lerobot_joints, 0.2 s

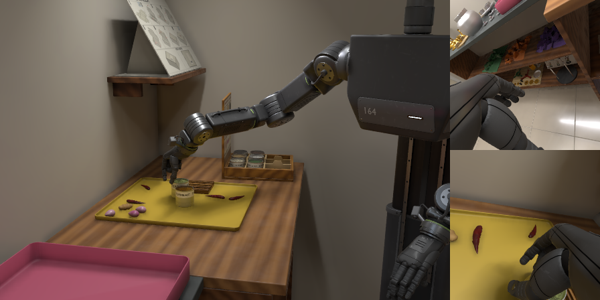R joints -25 55 20 101 20 -79 99, 356 -604 79, 20 -1 -98, -6 -100 0, 14, tips 13 21 104, 13 58 106, 5 37 62, -8 34 55, -18 33 50. L joints -7 54 -58 135 -16 -67 68, 268 149 4, 0 1 -100, -98 18 0, 81, tips 13 10 103, 18 -89 104, 3 -90 105, -11 -90 102, -24 -88 86. Torso joints 832. Base. Camera 1141 582 521, -63 -74 -24, -76 65 0
{"right_j1.pos": -25.0, "right_j2.pos": 54.9, "right_j3.pos": 20.3, "right_j4.pos": 100.7, "right_j5.pos": 19.6, "right_j6.pos": -79.3, "right_j7.pos": 99.2, "right_grip.pos": 18, "right_thumb_x.pos": 12.8, "right_thumb_y.pos": 20.7, "right_thumb_z.pos": 104.5, "right_index_x.pos": 13.0, "right_index_y.pos": 58.5, "right_index_z.pos": 105.9, "right_middle_x.pos": 5.1, "right_middle_y.pos": 36.5, "right_middle_z.pos": 62.1, "right_ring_x.pos": -7.9, "right_ring_y.pos": 34.0, "right_ring_z.pos": 55.3, "right_little_x.pos": -17.9, "right_little_y.pos": 32.9, "right_little_z.pos": 50.3, "left_j1.pos": -6.9, "left_j2.pos": 53.5, "left_j3.pos": -58.5, "left_j4.pos": 134.9, "left_j5.pos": -15.8, "left_j6.pos": -66.7, "left_j7.pos": 67.7, "left_grip.pos": 100, "left_thumb_x.pos": 12.6, "left_thumb_y.pos": 10.3, "left_thumb_z.pos": 103.3, "left_index_x.pos": 17.7, "left_index_y.pos": -89.0, "left_index_z.pos": 104.3, "left_middle_x.pos": 3.3, "left_middle_y.pos": -89.5, "left_middle_z.pos": 105.3, "left_ring_x.pos": -10.6, "left_ring_y.pos": -90.1, "left_ring_z.pos": 102.1, "left_little_x.pos": -23.7, "left_little_y.pos": -87.9, "left_little_z.pos": 85.7, "t1.pos": 831.8, "forward.pos": 0.0, "left.pos": 0.0, "turn_left.pos": 0.0}

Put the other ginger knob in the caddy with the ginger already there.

{"right_j1.pos": -1.4, "right_j2.pos": 59.9, "right_j3.pos": -1.9, "right_j4.pos": 86.9, "right_j5.pos": 21.3, "right_j6.pos": -78.1, "right_j7.pos": 104.4, "right_grip.pos": 17, "right_thumb_x.pos": 12.9, "right_thumb_y.pos": 20.9, "right_thumb_z.pos": 104.5, "right_index_x.pos": 12.9, "right_index_y.pos": 57.6, "right_index_z.pos": 105.8, "right_middle_x.pos": 4.9, "right_middle_y.pos": 36.7, "right_middle_z.pos": 62.2, "right_ring_x.pos": -7.9, "right_ring_y.pos": 34.0, "right_ring_z.pos": 55.4, "right_little_x.pos": -17.7, "right_little_y.pos": 32.9, "right_little_z.pos": 50.4, "left_j1.pos": -6.8, "left_j2.pos": 53.5, "left_j3.pos": -58.5, "left_j4.pos": 134.9, "left_j5.pos": -15.8, "left_j6.pos": -66.6, "left_j7.pos": 67.7, "left_grip.pos": 100, "left_thumb_x.pos": 12.6, "left_thumb_y.pos": 10.3, "left_thumb_z.pos": 103.3, "left_index_x.pos": 17.8, "left_index_y.pos": -89.0, "left_index_z.pos": 104.3, "left_middle_x.pos": 3.3, "left_middle_y.pos": -89.5, "left_middle_z.pos": 105.3, "left_ring_x.pos": -10.6, "left_ring_y.pos": -90.1, "left_ring_z.pos": 102.1, "left_little_x.pos": -23.7, "left_little_y.pos": -87.9, "left_little_z.pos": 85.7, "t1.pos": 832.0, "forward.pos": -0.1, "left.pos": 0.1, "turn_left.pos": 0.0}
